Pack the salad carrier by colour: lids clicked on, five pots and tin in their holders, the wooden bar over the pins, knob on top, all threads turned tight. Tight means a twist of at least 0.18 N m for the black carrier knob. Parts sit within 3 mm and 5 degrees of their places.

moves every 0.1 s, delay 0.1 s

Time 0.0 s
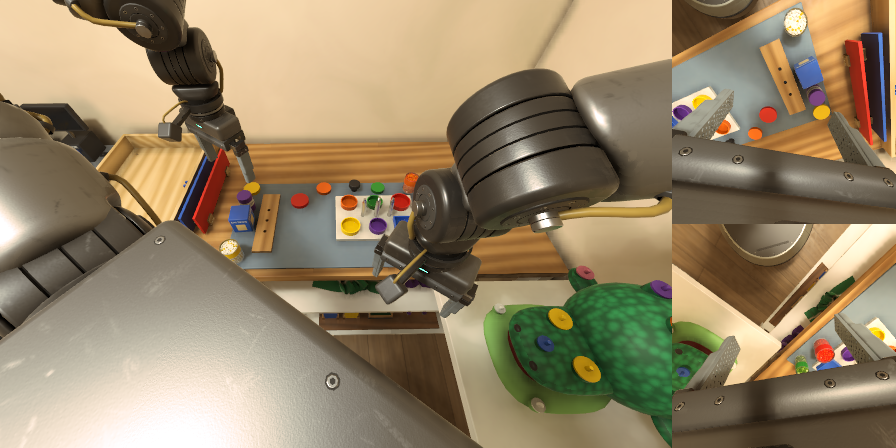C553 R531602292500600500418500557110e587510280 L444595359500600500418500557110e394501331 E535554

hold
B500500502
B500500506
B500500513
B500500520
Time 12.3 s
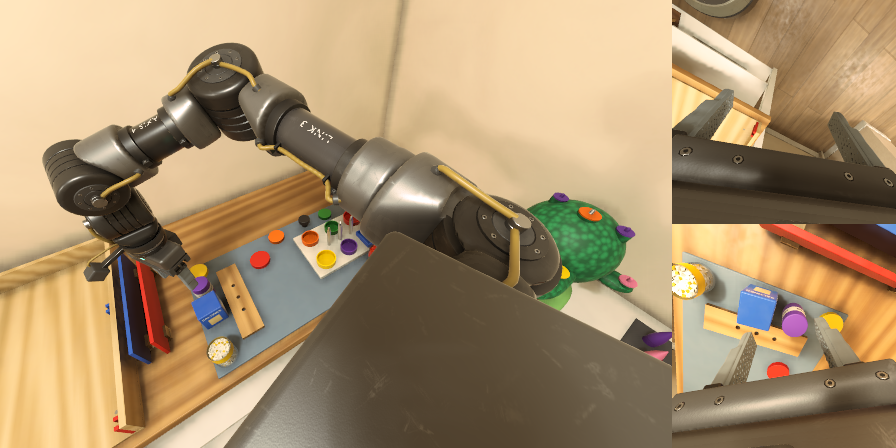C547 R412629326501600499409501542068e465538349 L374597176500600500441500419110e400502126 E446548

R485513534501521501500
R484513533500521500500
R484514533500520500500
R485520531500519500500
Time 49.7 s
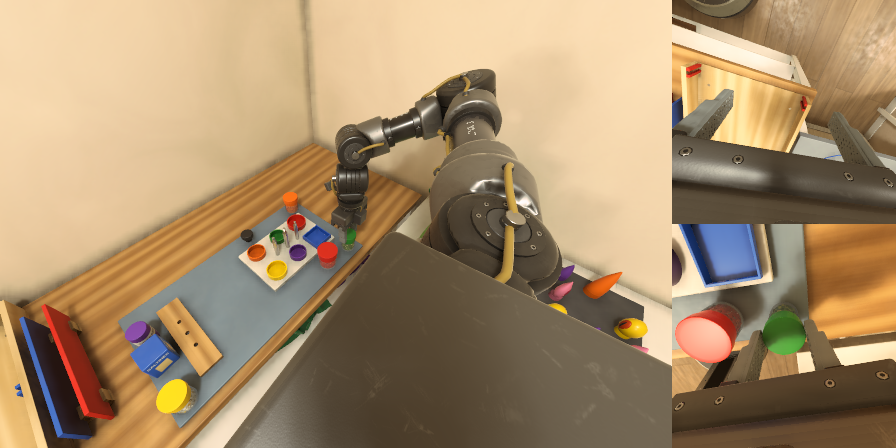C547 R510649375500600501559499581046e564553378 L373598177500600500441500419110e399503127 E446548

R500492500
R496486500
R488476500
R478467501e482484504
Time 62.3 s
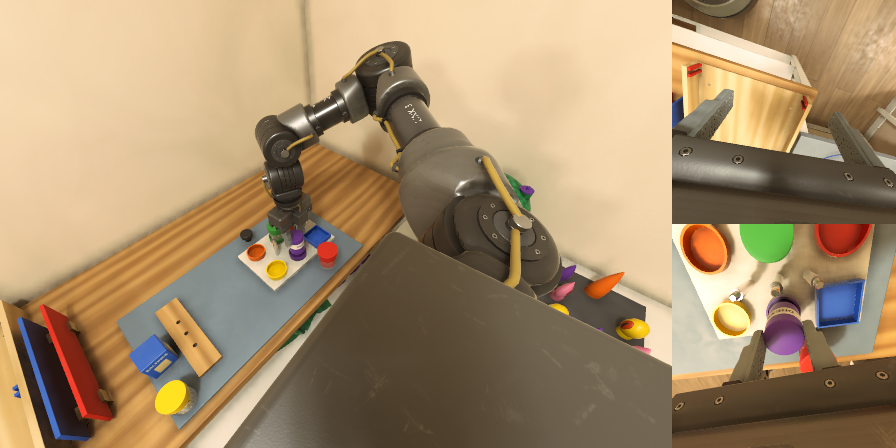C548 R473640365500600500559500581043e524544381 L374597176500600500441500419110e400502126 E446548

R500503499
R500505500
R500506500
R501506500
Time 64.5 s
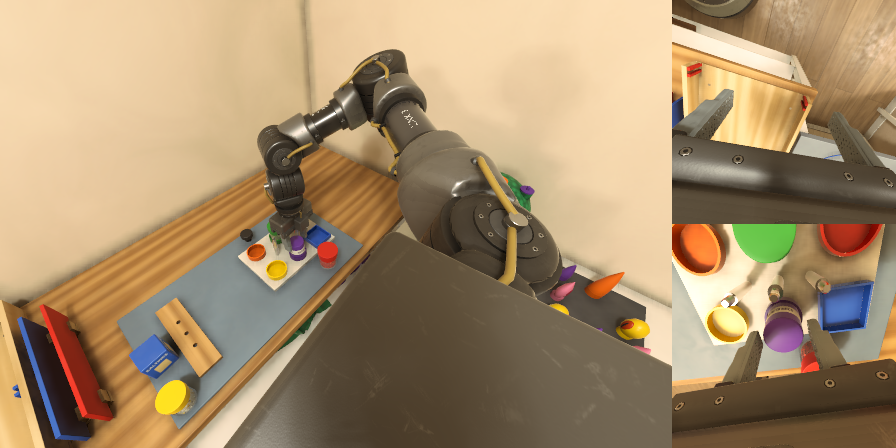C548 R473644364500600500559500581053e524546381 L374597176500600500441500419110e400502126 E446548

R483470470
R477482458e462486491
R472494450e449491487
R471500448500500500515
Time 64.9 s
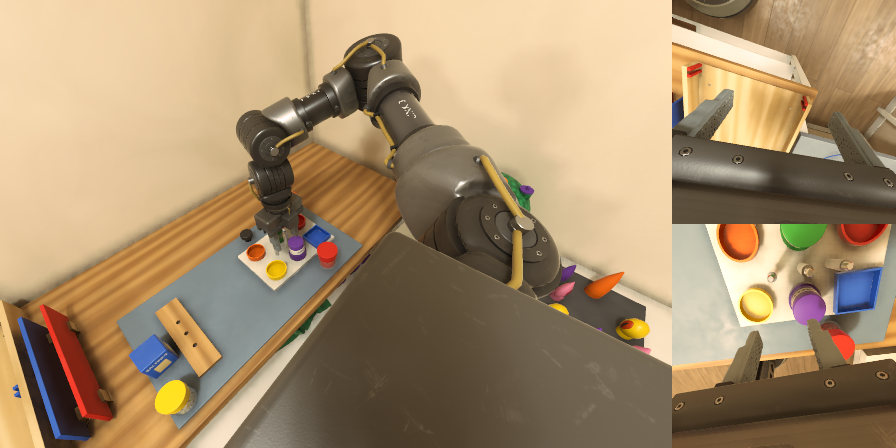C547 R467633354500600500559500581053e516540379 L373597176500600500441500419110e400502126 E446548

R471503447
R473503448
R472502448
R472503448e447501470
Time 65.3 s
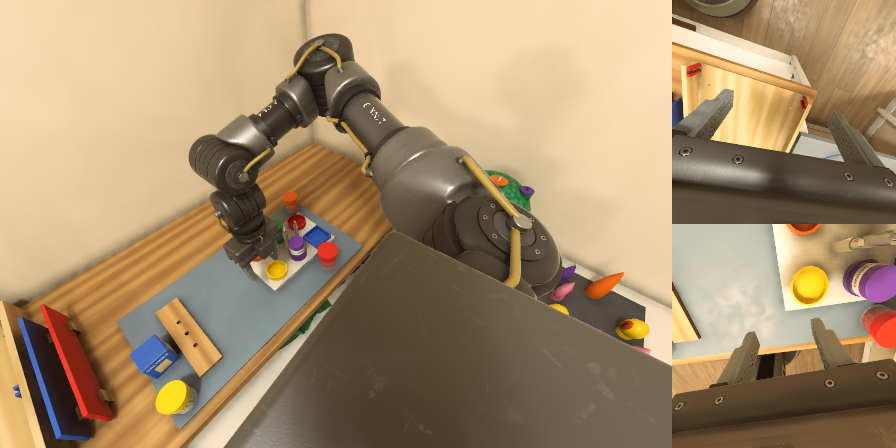C547 R456634334500600500559500581067e495540372 L374597176500600500441500419110e400502126 E446548

R471503449
R472503449
R472503449
R473503449
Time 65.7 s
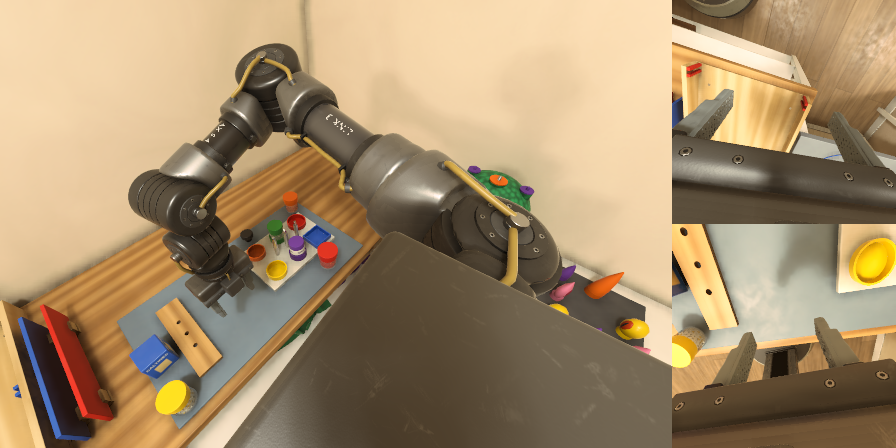C547 R446635316500600500559500581068e474540359 L374597176500600500441500419110e400502126 E446548

R473502449e460501455
R472502449e463491452
R472503450e466492449
R472504451e470500450
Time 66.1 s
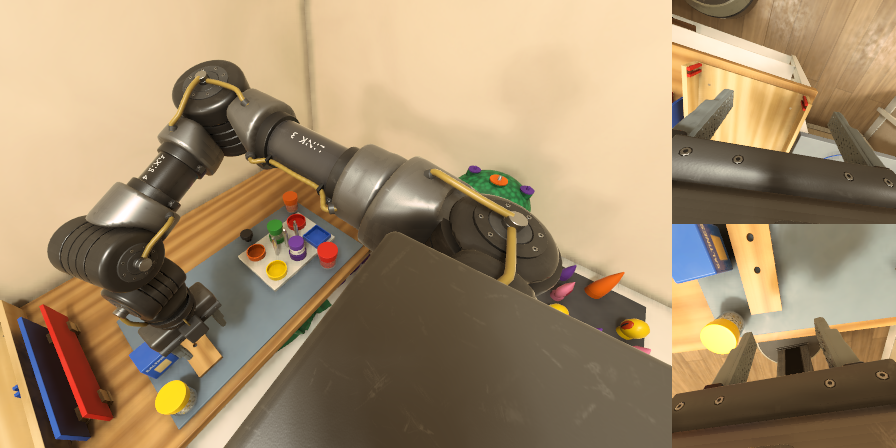C548 R433636293500600500559500581068e458541342 L374597176500600500441500419110e400502126 E446548

R477506456e477507459
R480508463e482509465
R487510477
R493509488
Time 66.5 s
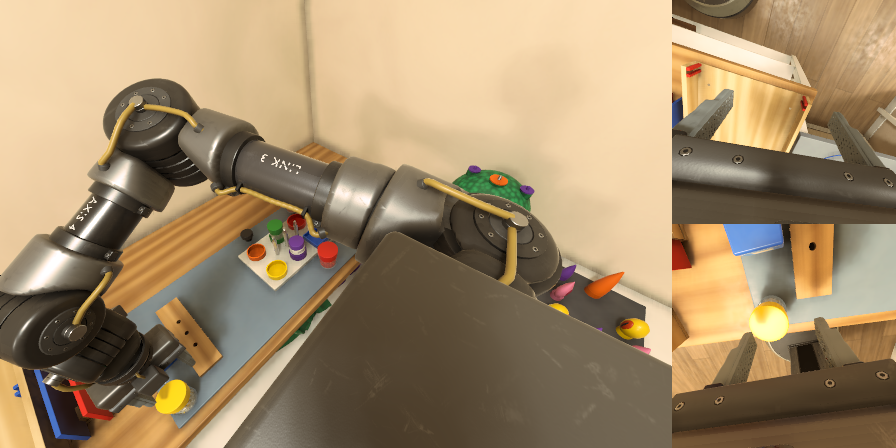C547 R424638276500600500559500581068e448542324 L374597176500600500441500419110e400502126 E446548

R498506496
hold
hold
hold
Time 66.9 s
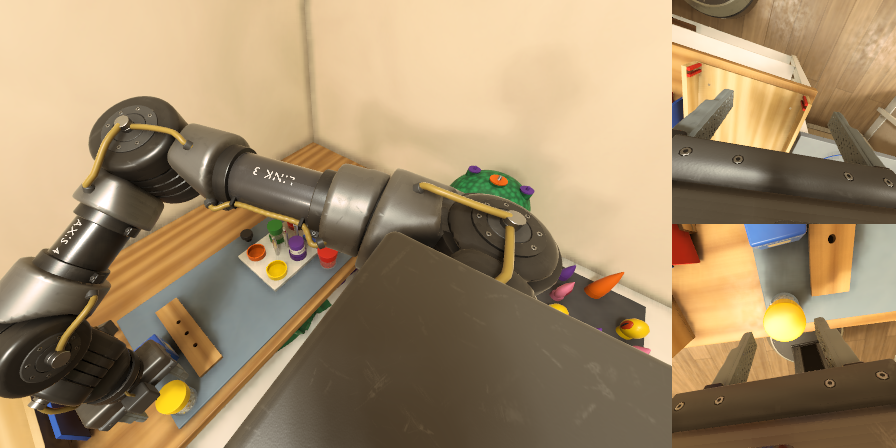C547 R422641272500600500559500581068e446544321 L374597176500600500441500419110e400502126 E446548

hold
R500507500
R500515501
R501520501
R501519500
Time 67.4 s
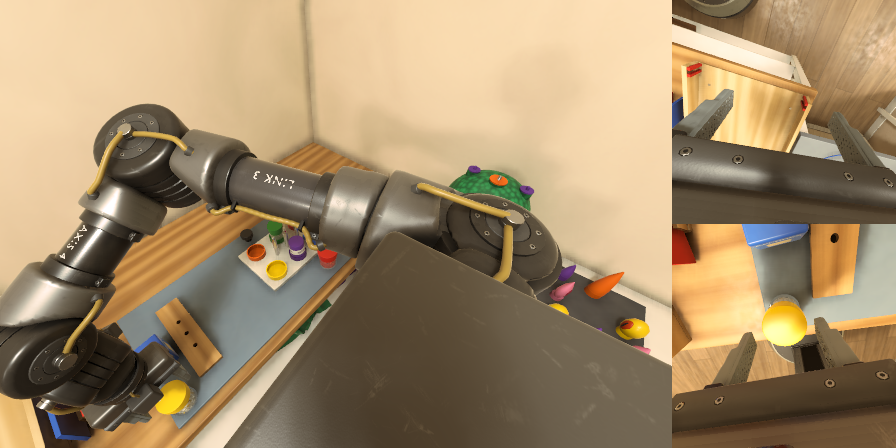C547 R422643272500600500559500581068e446546321 L374597176500600500441500419110e400502126 E446548

R500515500
R500509500
R500504500
hold
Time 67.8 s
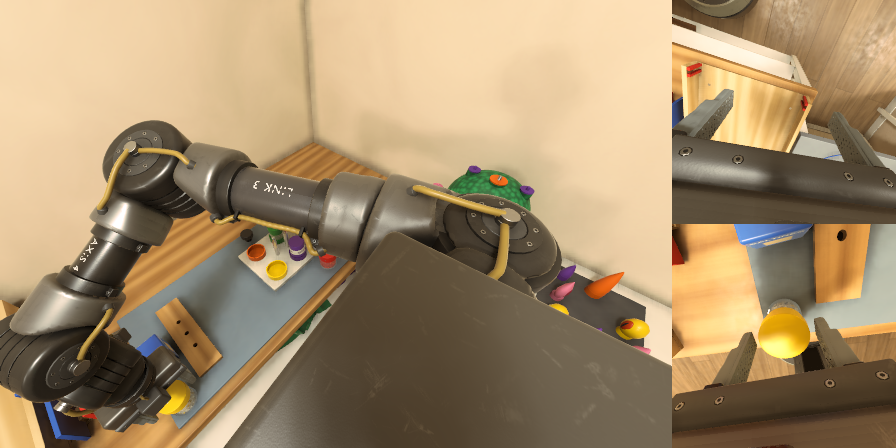C547 R422650272500600500559500581068e446551320 L374597176500600500441500419110e400502126 E446548

hold
R500500501500500500473
hold
hold
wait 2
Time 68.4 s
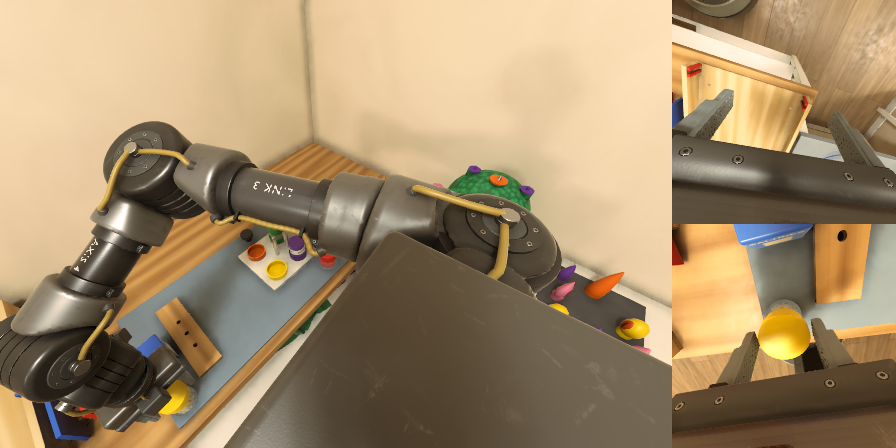C547 R422650273500600500559500581055e446551320 L374597176500600500441500419110e400502126 E446548

hold
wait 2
R502494502
R503487505
R509480517
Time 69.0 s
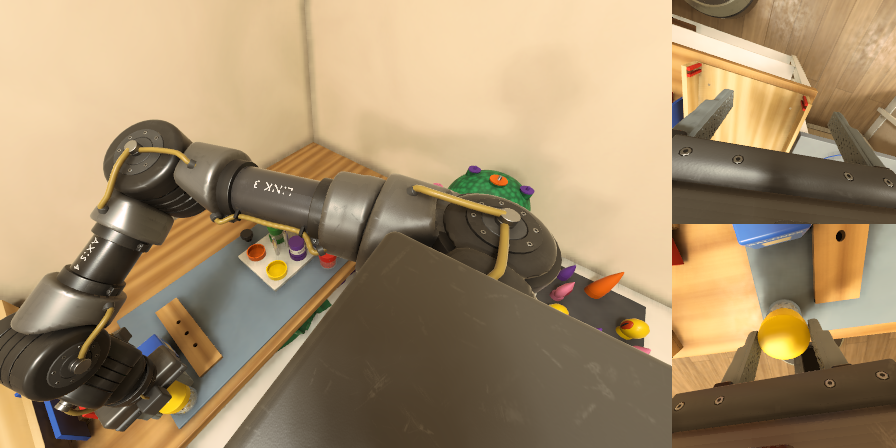C547 R422649273500600500559500581054e446551320 L374597176500600500441500419110e400502126 E446548

R515478530
R520481542
R523485548e526483544
R525490551e529484543
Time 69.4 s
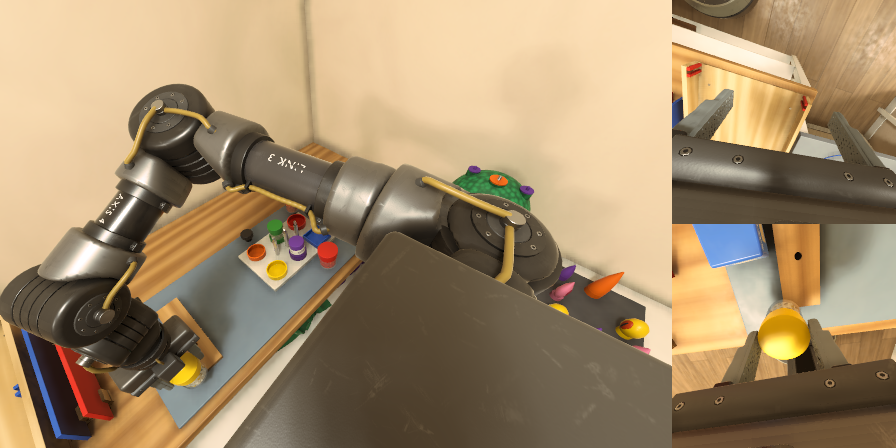C547 R428641285499600500559500581054e451544331 L374597176500600500441500419110e400502126 E446548

R525492551e532488543
R525494550e535493543
R525496550e538495542
R525497552e541495540
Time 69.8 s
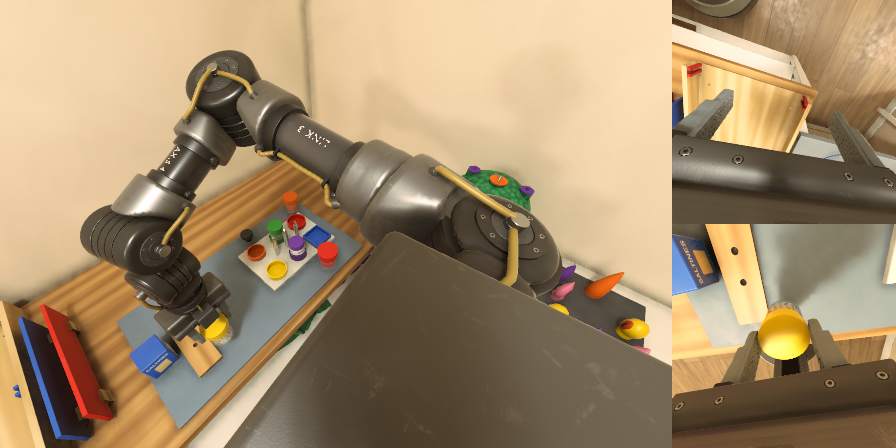C547 R438638305500600500559500581054e464540349 L374597176500600500441500419110e400502126 E446548

R525498552e542495536
R525499552e544497534
R525499551e545497530
R525500550
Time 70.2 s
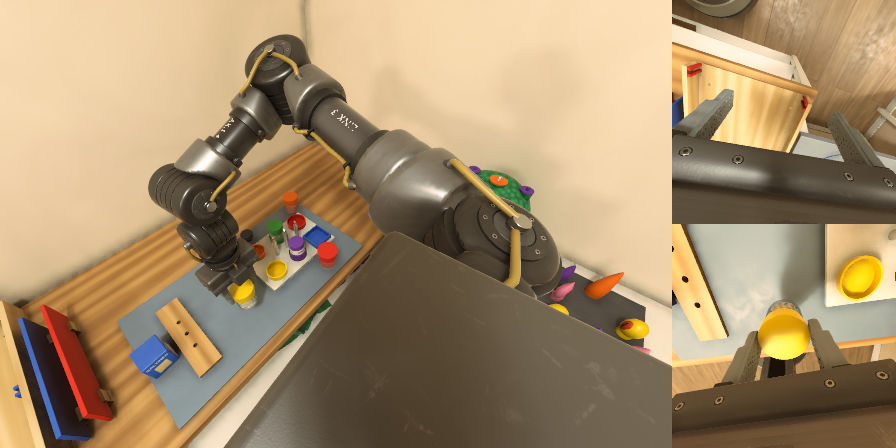C547 R447638325500600500559500581054e481538363 L374597176500600500441500419110e400502126 E446548

R524501548
R522502544
R518504536
R512505525
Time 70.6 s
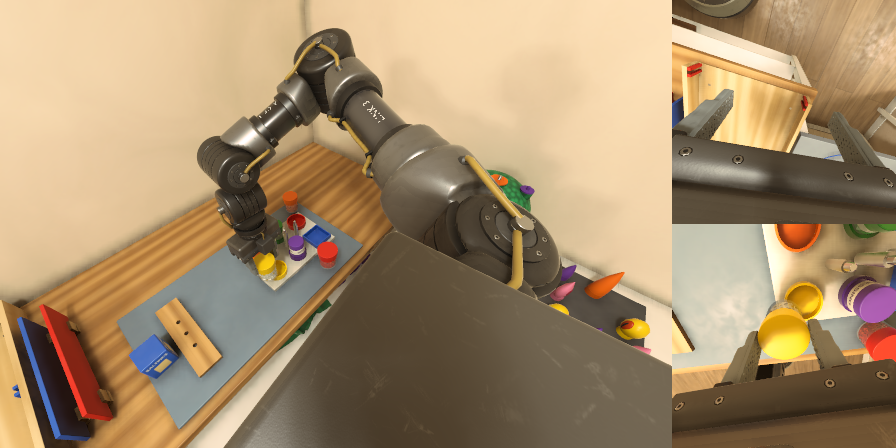C548 R457638344500600500559500581054e498538373 L374597176500600500441500419110e400502126 E446548

R506506514
R502504506
hold
hold
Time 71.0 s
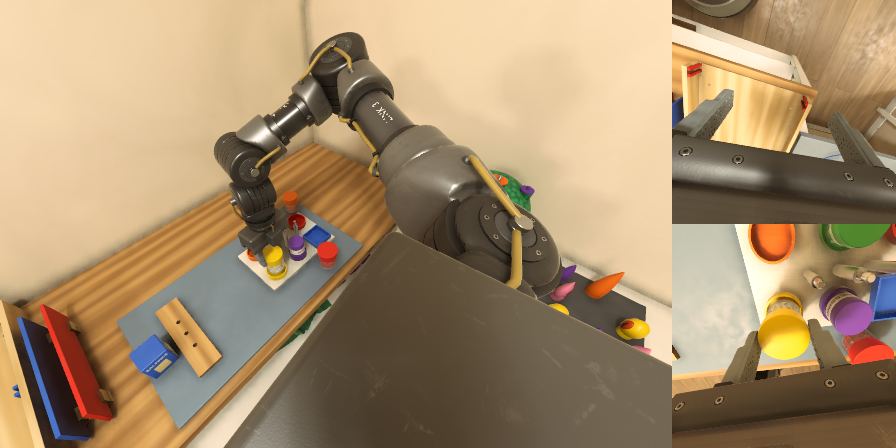C547 R459640349500600500559500581054e504540376 L374597176500600500441500419110e400502126 E446548

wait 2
R500501500
R500503500
R500505500
R500506500
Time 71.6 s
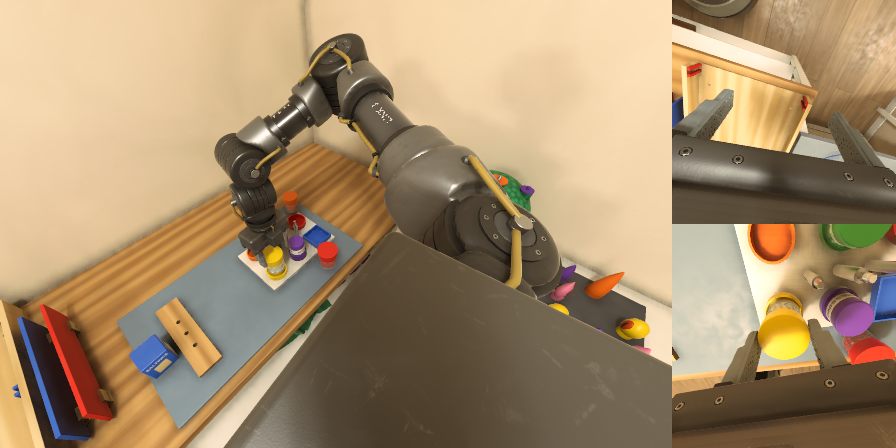C547 R459641349500600500559500581054e504540376 L374597176500600500441500419110e400502126 E446548

R500506500
R500506500
R500506500
R500506500e497501499
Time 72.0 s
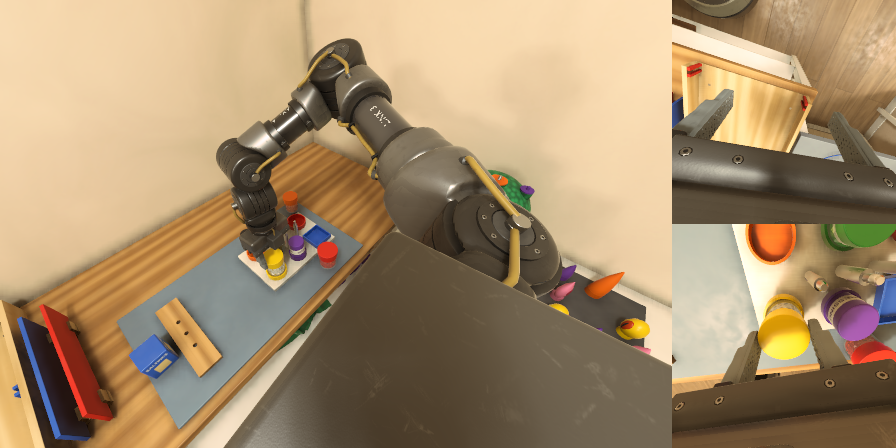C547 R459643349500600500559500581054e504542376 L374597176500600500441500419110e400502126 E446548

R500506500
R500506500
R500505499
hold
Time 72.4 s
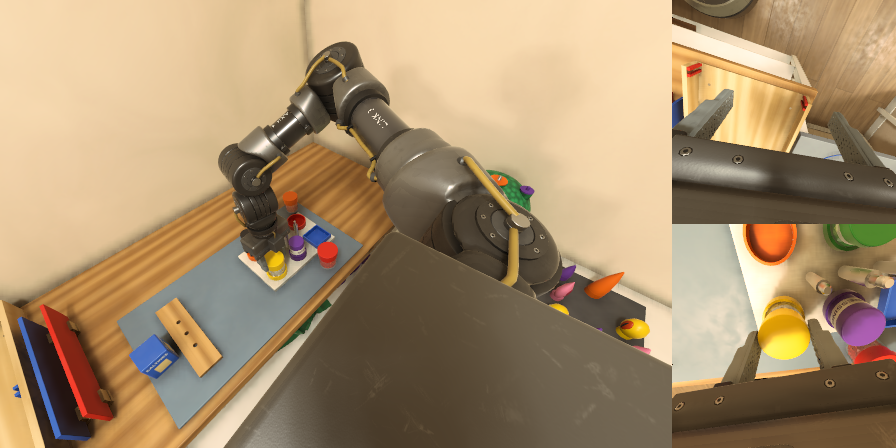C547 R459646349500600500559500581054e503543376 L374597176500600500441500419110e400502126 E446548

hold
R501500500500500500510
hold
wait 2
R500500500
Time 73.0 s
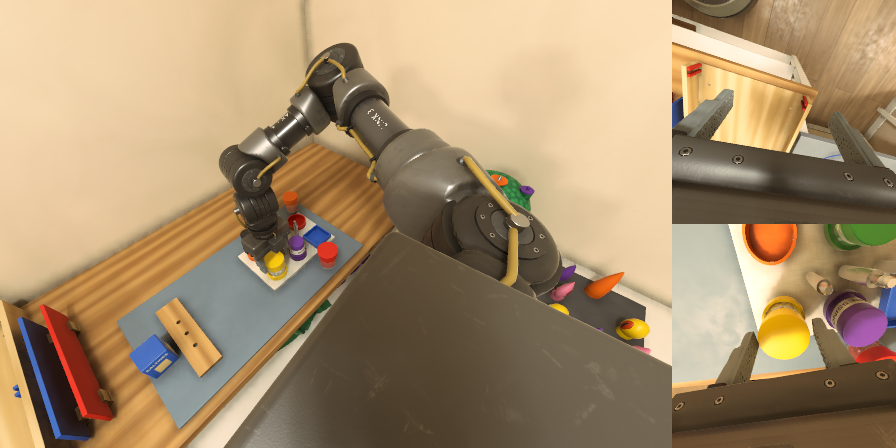C547 R459646349500600500559500581064e503544376 L374597176500600500441500419110e400502126 E446548

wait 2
R500493500
R499485499
R494473494
R488466488
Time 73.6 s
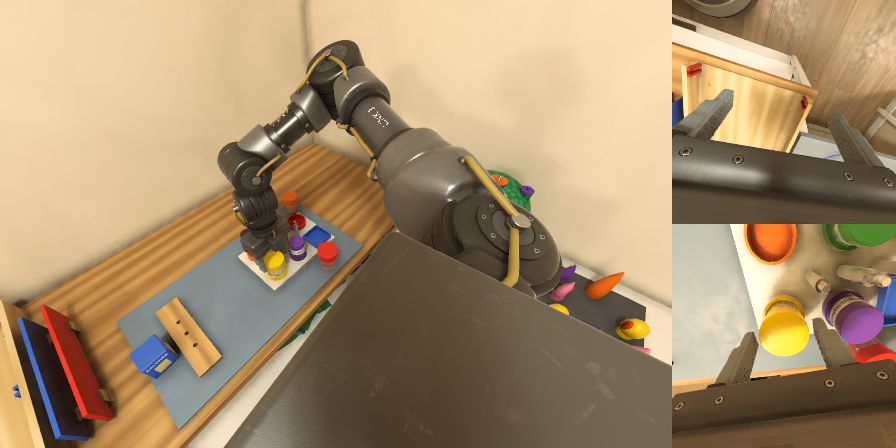C548 R459645349500600500559500581064e503542376 L374597176500600500441500419110e400502126 E446548

R476470476
R466482466500500499505e459485479
R459495460
R457501459
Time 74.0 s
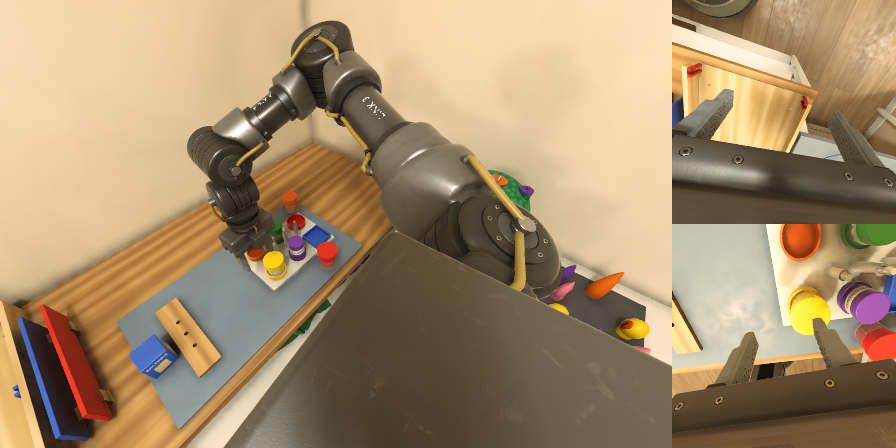C547 R453634343500600500559500581064e494535371 L373597176500600500441500419110e400502126 E446548

R459504459500501500500
R459503459
R459503459
R459504459e459505462
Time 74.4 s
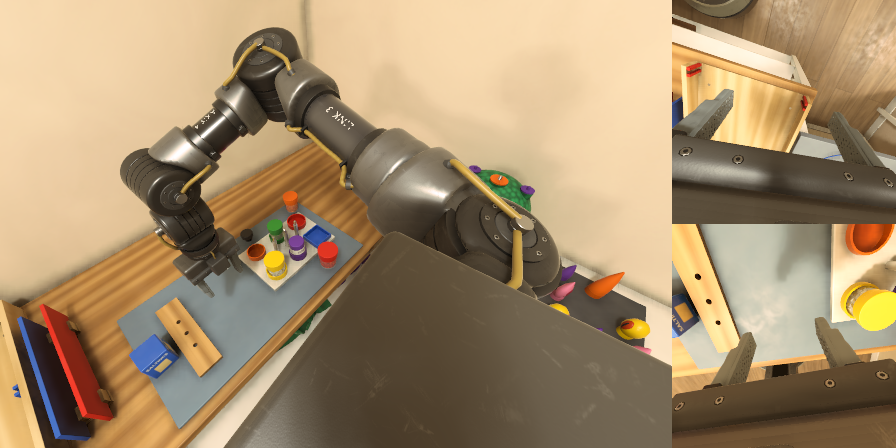C548 R434634325501600500560499580069e475536359 L374597176500600500441500419110e400502126 E446548

R459504459500501501500e461505459
R459504460e465506459
R459504459e466508455
R460504461
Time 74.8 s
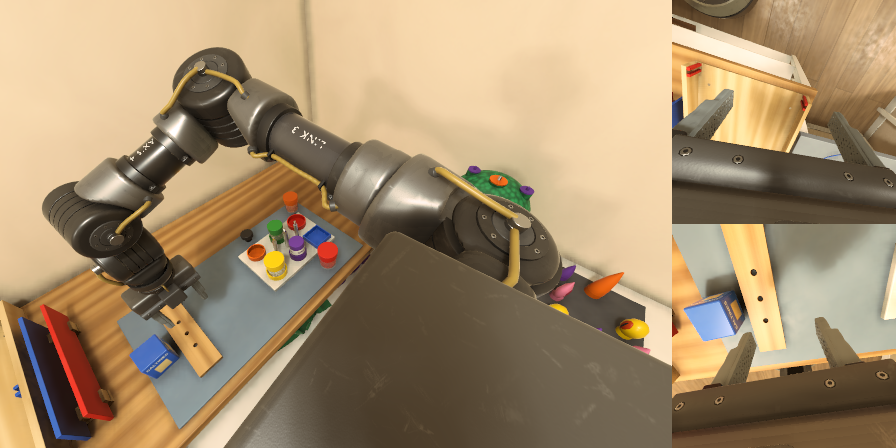C547 R418636309500600500561499580069e460539343 L374597176500600500441500419110e400502126 E446548

R464506465
R471509472
R481511482500501500500
R490509491
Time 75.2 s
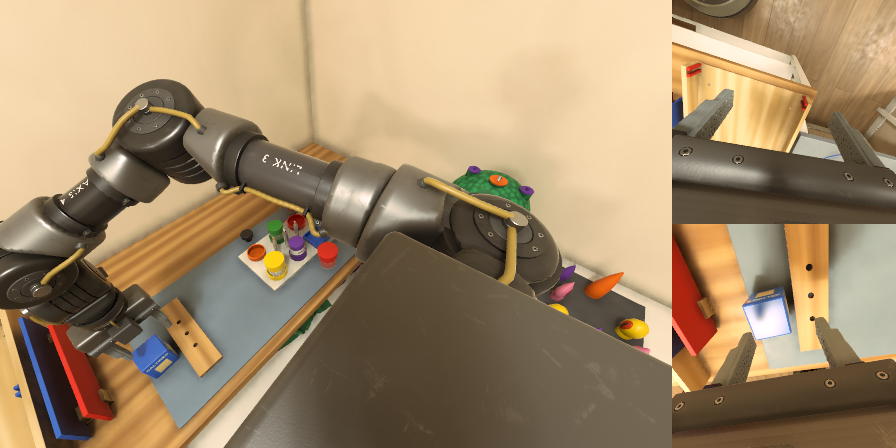C547 R404638295500600500561499580069e449543326 L374597176500600500441500419110e400502126 E446548

R497506497
hold
hold
hold
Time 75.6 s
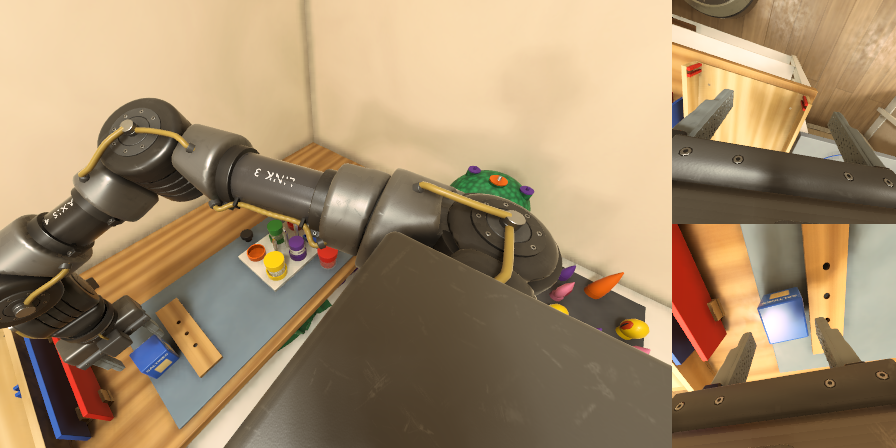C548 R401641292501600500561499579069e447545322 L374597176500600500441500419110e400502126 E446548

hold
R500507500
R500515501
R500520500
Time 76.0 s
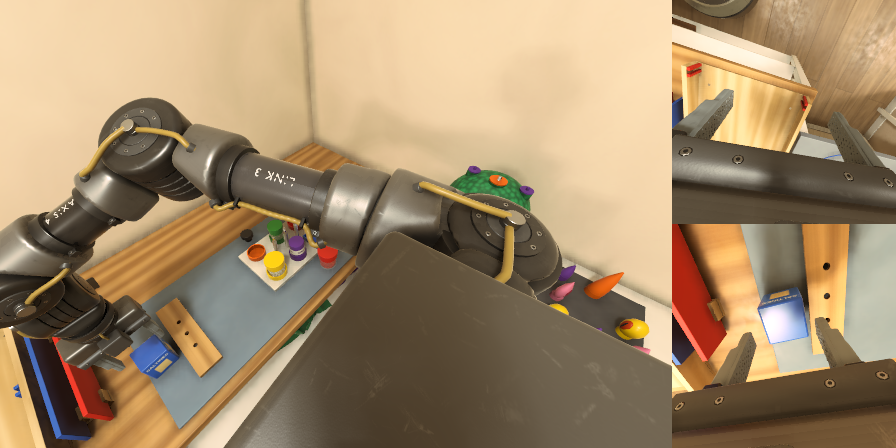C547 R401642292500600500561500579069e447546322 L374597176500600500441500419110e400502126 E446548

R500519500
R500514500
R501509500
R500504500
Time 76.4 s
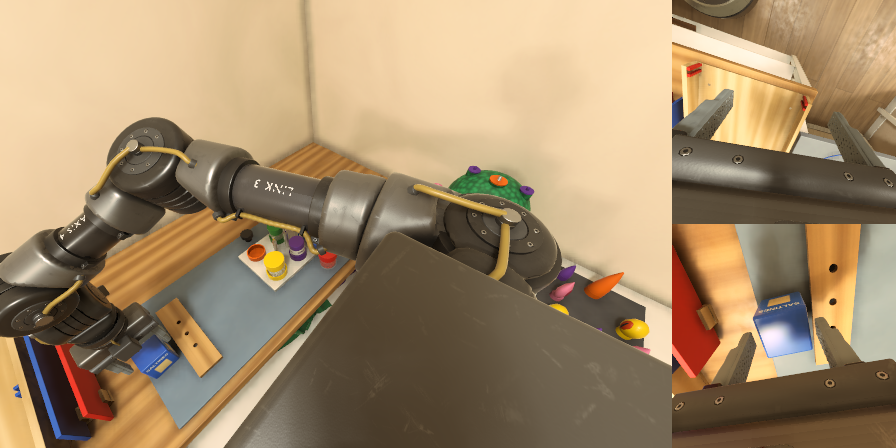C547 R401649292501600500561499579069e446551321 L374597176500600500441500419110e400502126 E446548

hold
hold
R500500500500500500473
hold
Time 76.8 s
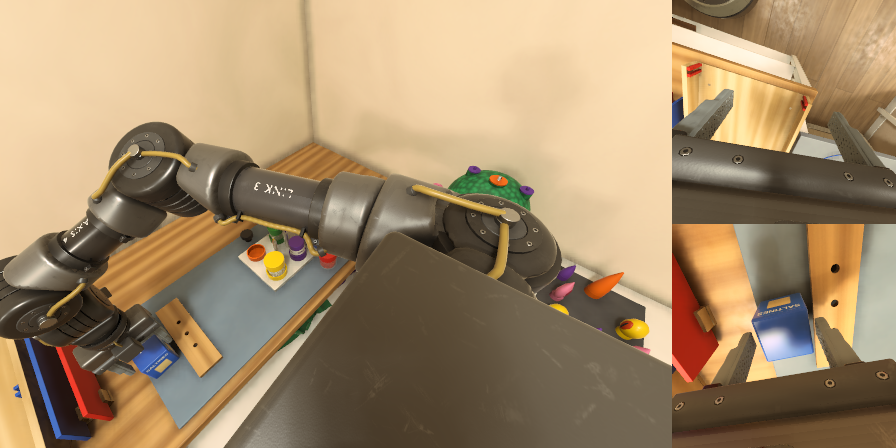C547 R401650292500600500561499579069e446552321 L374597176500600500441500419110e400502126 E446548

hold
hold
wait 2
R502493502
R505485505
